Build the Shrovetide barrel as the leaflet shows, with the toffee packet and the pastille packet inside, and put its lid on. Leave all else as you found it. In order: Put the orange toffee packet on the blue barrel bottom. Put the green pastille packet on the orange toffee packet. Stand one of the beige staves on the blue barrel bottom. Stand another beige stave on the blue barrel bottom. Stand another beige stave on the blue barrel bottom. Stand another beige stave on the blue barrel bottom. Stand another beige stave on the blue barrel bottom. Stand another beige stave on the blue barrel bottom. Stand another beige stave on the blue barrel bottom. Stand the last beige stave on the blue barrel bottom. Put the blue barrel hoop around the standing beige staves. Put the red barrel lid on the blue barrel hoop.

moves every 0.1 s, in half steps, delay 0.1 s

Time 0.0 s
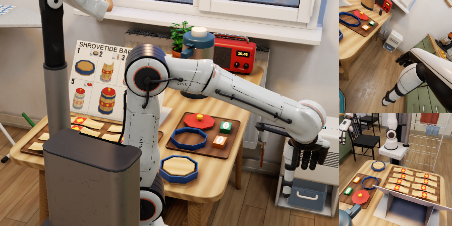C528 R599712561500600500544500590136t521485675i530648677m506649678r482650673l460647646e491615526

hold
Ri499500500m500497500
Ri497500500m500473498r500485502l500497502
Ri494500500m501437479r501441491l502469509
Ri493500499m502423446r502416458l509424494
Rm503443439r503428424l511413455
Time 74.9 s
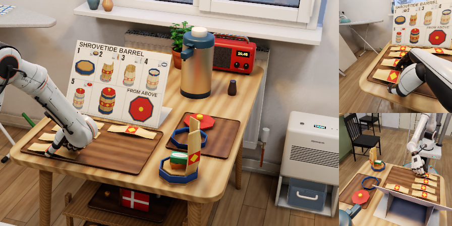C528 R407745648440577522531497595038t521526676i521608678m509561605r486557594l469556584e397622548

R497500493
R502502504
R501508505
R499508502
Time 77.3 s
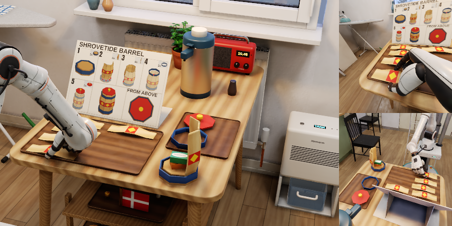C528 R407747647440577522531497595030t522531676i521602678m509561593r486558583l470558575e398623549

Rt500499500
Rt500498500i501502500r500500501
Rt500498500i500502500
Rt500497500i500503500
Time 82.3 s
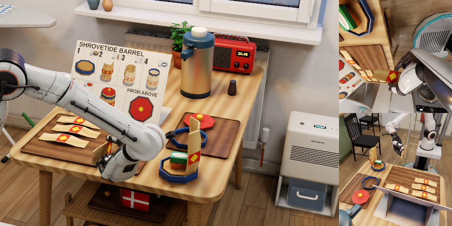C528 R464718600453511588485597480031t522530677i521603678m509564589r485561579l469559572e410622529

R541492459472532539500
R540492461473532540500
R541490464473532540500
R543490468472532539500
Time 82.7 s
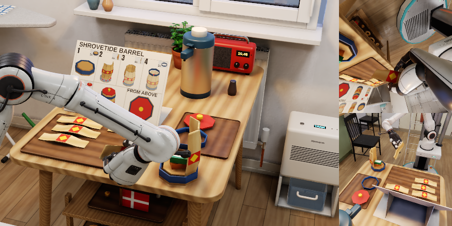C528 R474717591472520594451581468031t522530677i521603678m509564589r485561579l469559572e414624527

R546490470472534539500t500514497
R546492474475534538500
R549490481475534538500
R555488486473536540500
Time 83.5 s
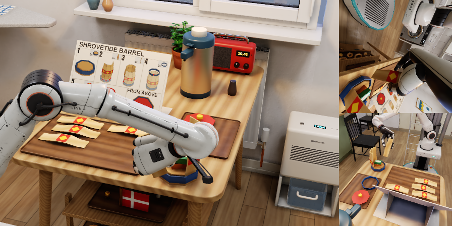C528 R501714586500552585404524485031t521531676i521603678m509564589r485561579l469559572e433637528

R574494544481536535500
R565498546486532531500
R544506547492522521500
R523514544498512508500
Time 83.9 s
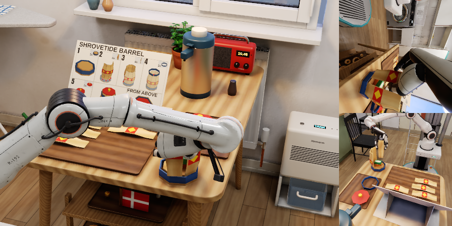C528 R515715595503564577400500504031t521531676i521603678m509564589r485561579l469559572e446650532

R507510527
R501502510
R500498500503502499500
hold
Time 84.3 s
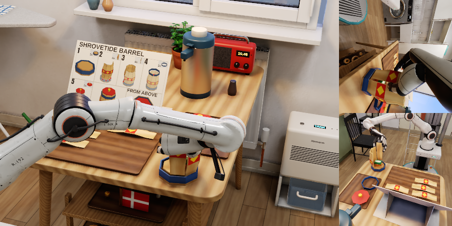C528 R516716599505564577400499507031t521531676i521603678m509564589r485561579l469559572e447652534

hold
R497498501501500498500
hold
R497500501503500499500
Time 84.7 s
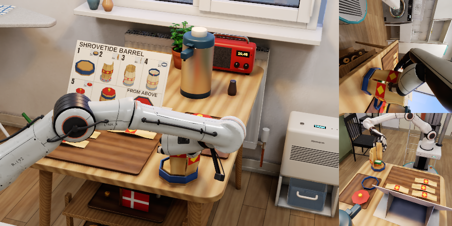C528 R517716599505564577400500507031t521531676i521603678m509564589r485561579l469559572e446652534

R502502501504498500500
R502504504
R502504508
R499504509501500498500
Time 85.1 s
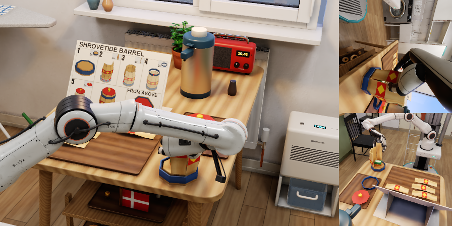C528 R517717600504562578400499506031t521531676i521603678m509564589r485561579l469559572e448654534

R499504506
R498504503
R497504501
R497506501
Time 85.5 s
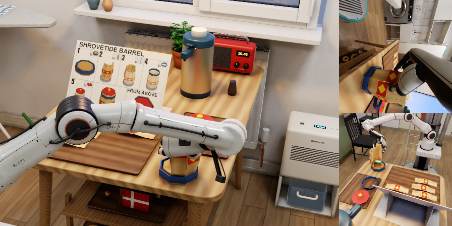C528 R517719601505562578400500506031t521531676i521603678m509564589r485561579l469559572e448654534

R497504501
R498504499
R498504499
R498504499
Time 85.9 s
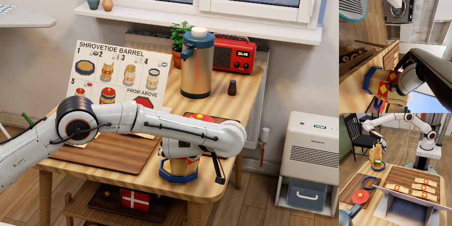C528 R517720601505562578400500506031t521531676i521603678m509564589r485561579l469559572e448654534

R498504499
R498504499
R498504499
R498504499
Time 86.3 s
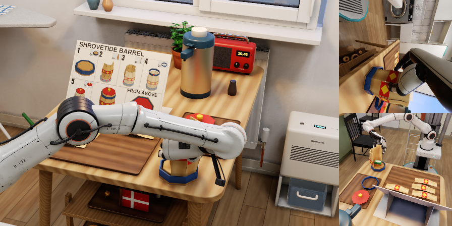C528 R517721601505562578400500506031t521531676i521603678m509564589r485561579l469559572e448655534

R498504499
R498504499
R498506499
R498508499
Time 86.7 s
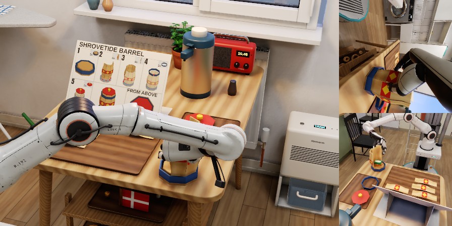C528 R517723601504562578400500506031t521531676i521603678m509564589r485561579l469559572e449655535

R498506499
R498504499
hold
hold
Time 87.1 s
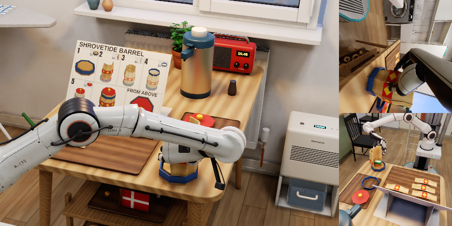C528 R517724601504562578400500506031t521531676i521603678m509564589r485561579l469559572e449655535

R497498501
hold
R497500501t500507499i501493499
R498502499t501500500i500500501
R498504499t500499500i500501500
R499502497t500498500i500501500
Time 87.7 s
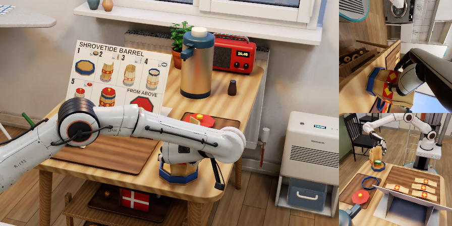C528 R517725601505562578400500506033t521530676i521605679m509564589r485561579l469559572e449655535

R495496485t500498500i500502499
R490488462498498499500t500497500i500502500
R474488450494488491500i500502500m500499503r500499502l500499502
R452500452484474481500m500499508r501496505l501498505
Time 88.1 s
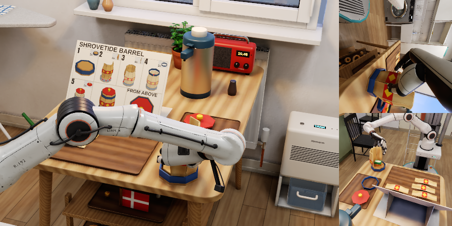C528 R516724596504562578400501505037t521527676i521607678m509564589r485561579l469559572e447652532

R435508465478462475500m500500510r500497509l502496506
R432512478474454473500m500500509r500499506l501498507
R432514489474450473500m499500508r500500503
R434512500477448477500m499499506r500500503l500500505
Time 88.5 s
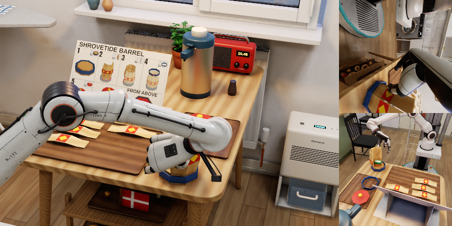C528 R503727589497573568405519475038t521526676i521607678m509563600r486558588l469556580e436640536

R438510507477446479500r500500503l501500502
R441510513477446479500m500500502r500500503l501500503
R443508521479444480500r500500503
R445506525481444481500
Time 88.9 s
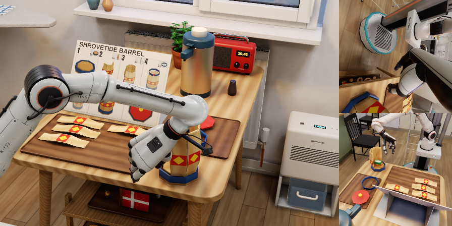C528 R489730590487583554426528438037t521526676i521608678m509562605r486558591l470556583e426634543

R449506530482446484500r500499502
R450506533482446484500
R451506536483444485500
R453504539485444486500
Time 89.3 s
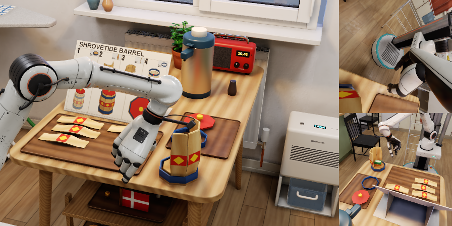C528 R478732595479591535462526411037t521526676i521607678m509562605r486557593l470556584e416631550

R455504540485444486500
R455502540485444486500
R456500541486446489500
R457502544486444489500
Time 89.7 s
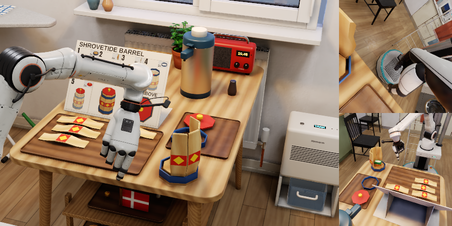C528 R469733603478596515505517402037t521526676i521608678m509562605r486557593l470556584e408629556

R460502543486444489500
R457502544486444492500
R459500545486446492500
R459500545486444492500
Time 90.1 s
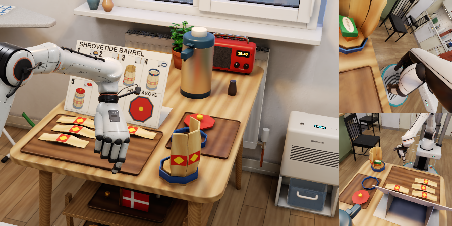C528 R460734612482598496546505411037t521526676i521608678m509562605r486557593l470556584e400629561

R459498545485444493500
R459498545485446493500
R458500547485446493500
R458500547484446495500
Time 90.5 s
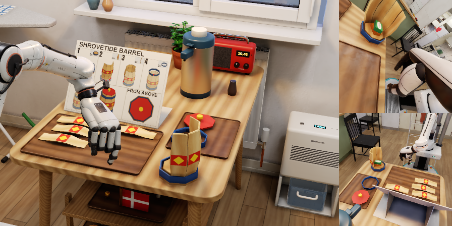C528 R452733622493597478578492438037t521526676i521608678m509562605r486557593l470556584e392629565

R458498547483446494500
R458498547483444494500
R455498548481444496500
R455498548481446496500
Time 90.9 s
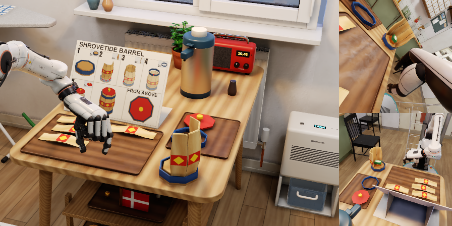C528 R444733632509593464596482478037t521526676i521607678m509562605r486557593l470556584e385629568

R455500548480446495500
R454500545480448495500
R453500547480448495500
R453498547480448495500
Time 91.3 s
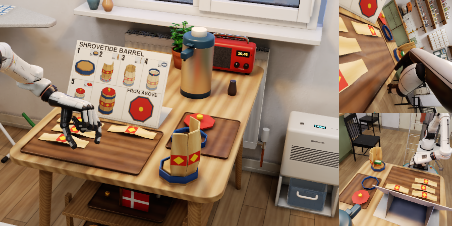C528 R434733642529585457595478521037t521526676i521608678m509562605r486557593l470556584e378630570

R453498547480448495500
R452498545478448494500
R449500546476448493500
R450500544478448494500
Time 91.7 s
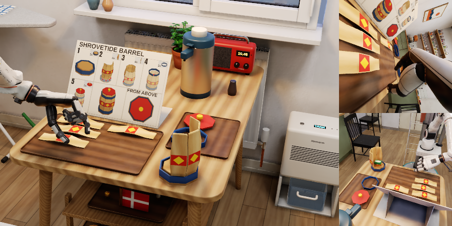C528 R424732653551575458577481560037t521526676i521608678m509562605r486557593l470556584e372630570

R451500543476448493500
R451498543476450493500
R452504541477452491500
R455508536479454492500
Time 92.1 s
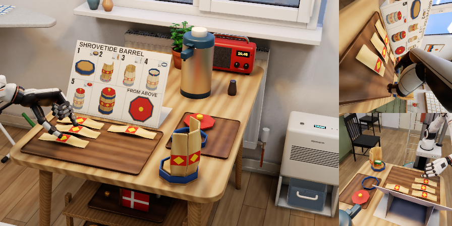C528 R414732664571563468548491587037t521526676i521608678m509562605r486557593l470556584e368630570

R467522524485466493500
R485538510494482499500
R500538500
R505516499
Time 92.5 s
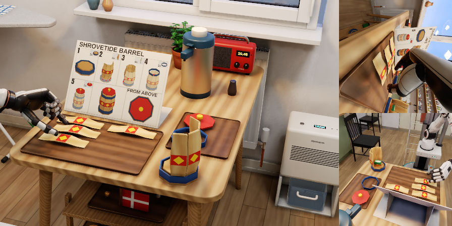C528 R408738669579557477528499596037t521526676i521607678m509562605r486557593l470556584e366632572

R504502498
hold
hold
R501498498
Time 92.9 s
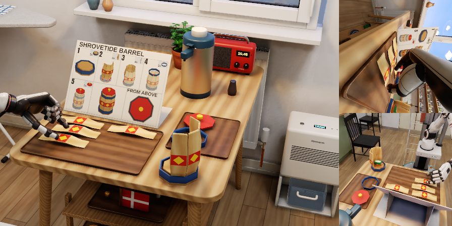C528 R408739669579557478528499596037t521526676i521607678m509562605r486557593l470556584e366632572

R501500498
R503512502
R507524504501502498500
R505526503
R503522499
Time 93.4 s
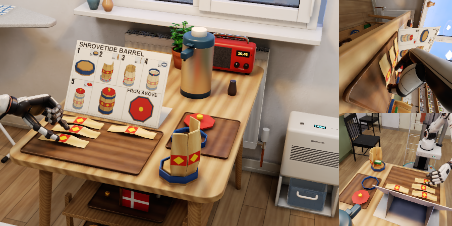C528 R409743670579557477529498596037t521526676i521608678m509562605r486557593l470556584e366635576

R500514496
R500506496
R500502496
R500500493
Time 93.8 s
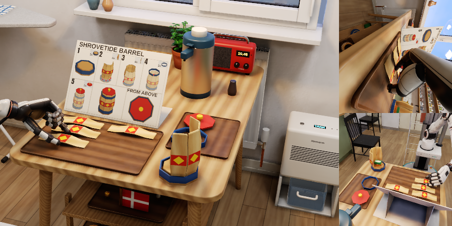C528 R409746670579557477529498596037t521526676i521608678m509562605r486557593l470556584e365635577

R498498492
R498498492
R500498496
R502500501
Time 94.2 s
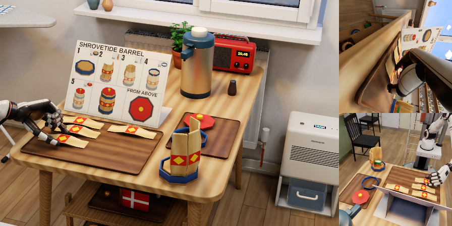C528 R409746669579557477529498596037t521526676i521608678m509562605r486557593l470556584e365635576

R502502501
R503504499
R501502498
R501500498
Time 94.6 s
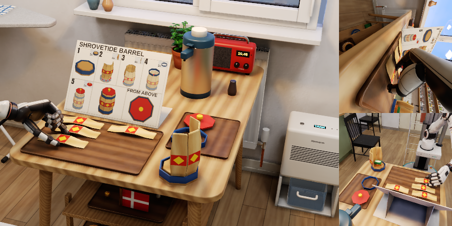C528 R409747669579557477529498596037t521526676i521608678m509562605r486557593l470556584e365636577

hold
hold
R501500498t500505500i500494500
hold
Rt500505500i500494500
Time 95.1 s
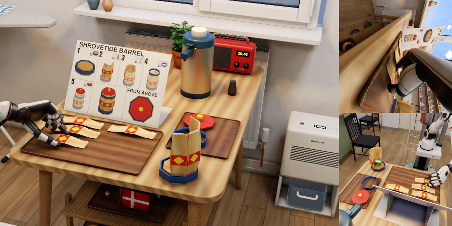C528 R409747669579557477529498596033t521529677i521604678m509562605r486557593l470556584e365636577

Rt500501500i500497500
Rt501506499i501492498m500500498r500500498l500500498
Rt501512498i501487497m500500495r500500496l501500496
Rt501514497i501486497r500500496
Rt501515498m500500495r500500496l501501496
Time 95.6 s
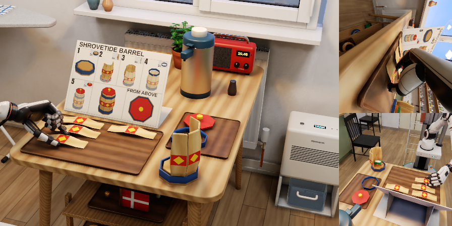C528 R409747669579557477529498596031t522529676i522602678m509562601r486557590l470556581e365636577

R502494497m500500496r500500496l501501496
R505472496502500501500m500500496r500501496
R511448493506504501500m500500496r500501496l500501497
R535432477517518506500t500514497m500500496r500501496l500501497
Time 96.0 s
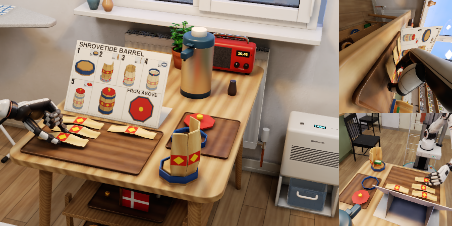C528 R410742669579558478530496595031t522530677i521602678m509562596r486557585l470557577e366633574

R560432459529530510500m500500496r500501496l500501497
R576436448535538512500m500500496r499501497l500501497
R581444444538542511500
R583452440539544512500m500501497r499502498l500501498
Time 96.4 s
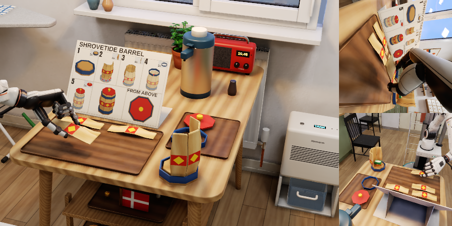C528 R424729659566571475555478581031t522530676i521602678m509562591r486558581l469559573e373625562

R579458438539544512500
R579462435540544510500
R578468437540544508500m500501500r500502499
R577472434540544508500
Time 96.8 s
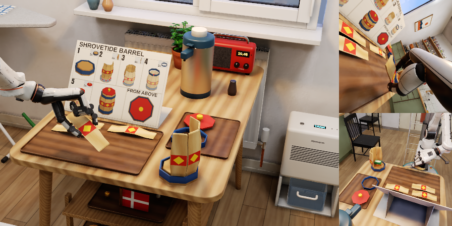C528 R440722646551584480579464550031t522530676i521602678m509563589r486560580l469559572e378621552

R575474433540542508500
R573474434540542508500
R571478433540544508500
R571480433541544506500
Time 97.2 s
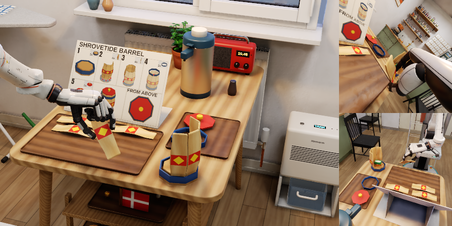C528 R456717632540591493591461510032t521530676i521602678m509564589r486561579l469559572e380618541

R569482432539544505500
R568484434539544505500
R568486434539544505500
R567490435540544503500
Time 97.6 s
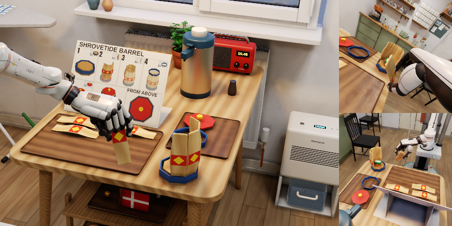C528 R471714619535593510590469469032t521530676i521602678m509564589r486561579l469559572e381616534

R569494436541544501500
R573498441541544501500
R577500450538542502500
R581504462538540502500
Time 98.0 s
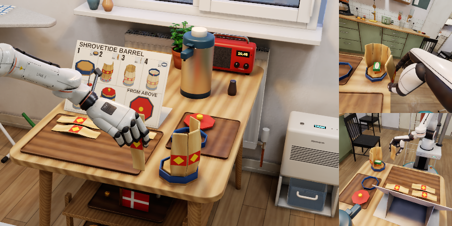C528 R487713607539588527575487435032t521530676i521602678m509564589r486561579l469559572e383616531

R578508475535534500500
R564512494523522497500
R547516512508510498500
R524512514501504498500
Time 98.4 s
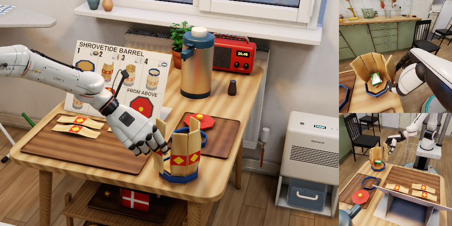C528 R501715606544583536563501422032t521530676i521602678m509564589r486561579l469559572e389618537

hold
hold
R498498499
hold
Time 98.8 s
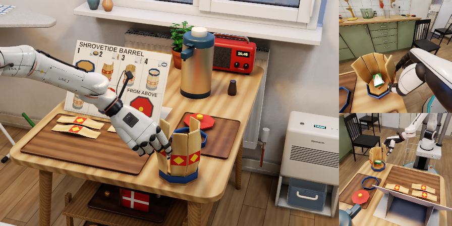C528 R502716607544582536562500422032t521530676i521602678m509564589r486561579l469559572e390618538

R503500502502496497500
R504502505506494494500
R505502508506494494500
R505500508503496495500
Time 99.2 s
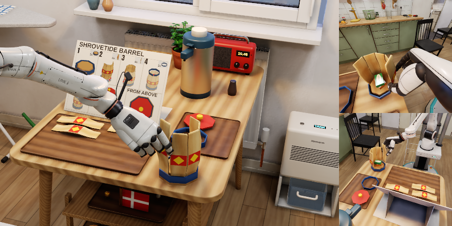C528 R503716608546580539565500424032t521530676i521602678m509564589r486561579l469559572e390618537

R504504505
R504506505
R505504503
R503504502
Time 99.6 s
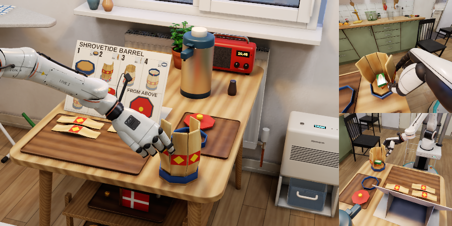C528 R505718609546579540565500424032t521530676i521602678m509564589r486561579l469559572e391618539

R502504501
R500504500
R498504499
R498506499t499514498i502487498
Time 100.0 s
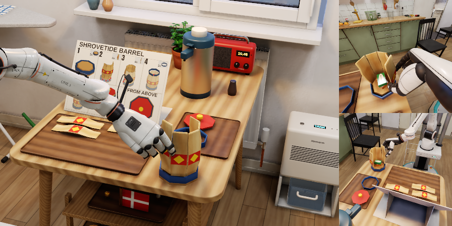C528 R505719610546579540565500424032t521530676i521602678m509564589r486561579l469559572e392619539

R498506499
R499504497
R501504498
R500506500
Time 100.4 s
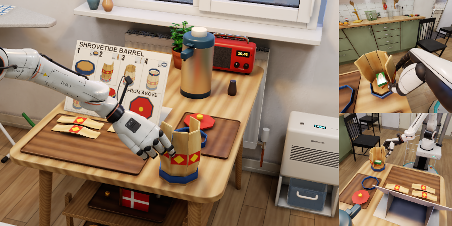C528 R505720610546579540565500424032t521530677i522602678m509564589r486561579l469559572e392619540

R500506500
R498506499500500500500
R499506497
R501506498
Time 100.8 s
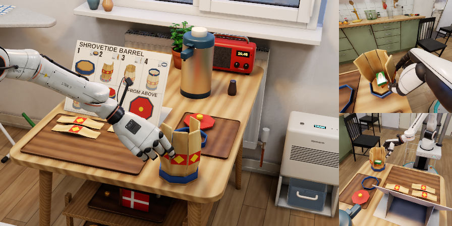C528 R505722610546579540565500424032t521530677i522602678m509564589r486561579l469559572e393619540

R500506500
R500508500
R498508499
hold
